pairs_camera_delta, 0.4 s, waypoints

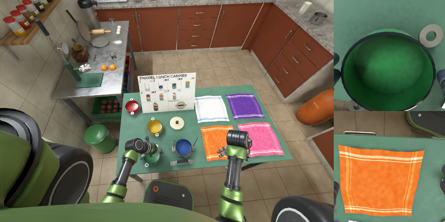R 370 226 791, 0 54 84, -97 19 -12, 126, tips 0 -75 146, 12 74 147, -12 74 147. L -99 287 918, 0 53 85, 98 -17 11, 125, tips 0 71 146, 12 -71 147, -12 -70 147. Base. Camera 1792, 0 -53 -85

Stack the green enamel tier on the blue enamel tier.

R: position x=+0 y=+0 z=+0 rotation rx=+0.0 ry=+0.3 rz=+0.6 | L: position x=+0 y=+3 z=+3 rotation rx=-0.3 ry=+0.5 rz=+0.5 grip=-8 thumb thumb_x=+0 thumb_y=-7 thumb_z=+0 index index_x=+0 index_y=+8 index_z=+0 middle middle_x=+0 middle_y=+8 middle_z=+0 | base forward=+0 left=+0 turn_left=+0.0
